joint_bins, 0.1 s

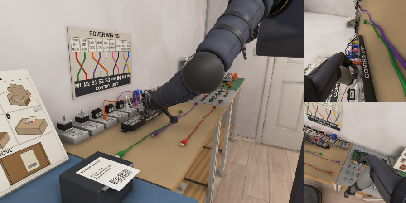R joints 87 82 -92 117 99 -46 13, 464 -277 289, -13 32 -94, 92 39 0, 96, tips 15 -12 123, 21 106 124, 4 106 125, -13 107 122, -28 104 102. L joints -17 50 -16 98 21 3 -27, 481 349 40, 73 22 -65, -51 81 -29, 0, tips 8 -38 122, 16 -58 127, 7 -45 62, -10 -44 56, -22 -42 51. Torso joints 813. Base. Camera -299 825 335, 80 -54 -25, -55 -83 2

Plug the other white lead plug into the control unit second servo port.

128 128 128 128 128 128 128 255 128 128 128 128 128 128 128 128 128 128 128 128 128 128 128 128 126 129 126 128 130 128 0 128 128 128 128 128 128 128 128 128 128 128 128 128 128 128 128 128 128 128
